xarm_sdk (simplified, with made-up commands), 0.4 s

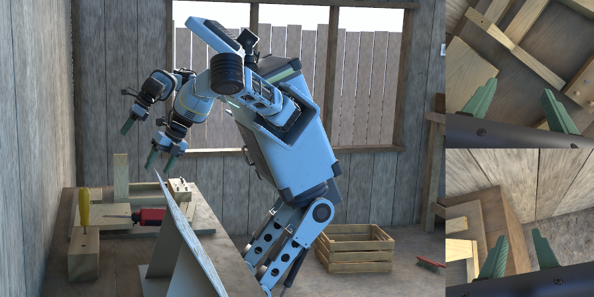R 551 -245 1009, 56 -1 -83, -2 -100 0, 36. L 459 153 954, 41 -16 -90, -86 -39 -33, 66. Base. Camera 644 1940 1405, -22 -95 -21, -98 22 2
right.set_servo_cartesian([550.6, -245.4, 1009.4, 179.9, -33.7, -1.0])
right.set_gripper_position(281)
left.set_servo_cartesian([458.9, 153.5, 953.5, -160.0, -17.7, -71.8])
left.set_gripper_position(510)
base.move(0.0, 0.0, 0.0)

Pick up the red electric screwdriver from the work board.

right.set_servo_cartesian([550.6, -245.4, 1009.2, 179.8, -33.7, -1.0])
left.set_servo_cartesian([464.7, 220.9, 946.6, -154.7, -9.1, -102.8])
base.move(0.0, 0.1, 0.0)
